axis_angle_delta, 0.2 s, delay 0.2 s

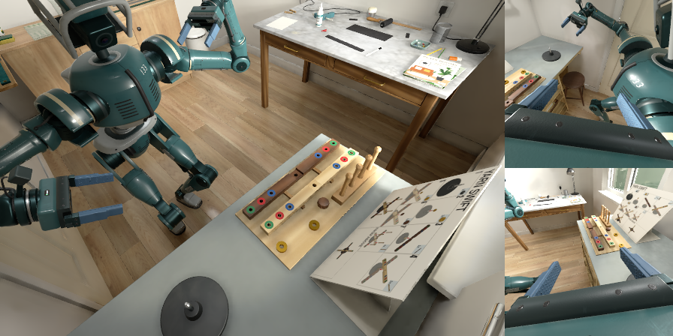R 442 -339 279, 45 81 -38, 89 -43 16, 110. L 270 181 367, 6 -89 -45, -99 -1 -13, 110. Base. Camera 884 -433 716, -36 53 -77, 85 52 -5

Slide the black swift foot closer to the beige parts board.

right position: 0.1 0.1 0.0; rotation: -0.47 0.87 0.15 0.1
left position: 0.1 0.1 -0.1; rotation: -0.49 0.83 -0.27 0.1
base: 6.4 4.3 -10.2
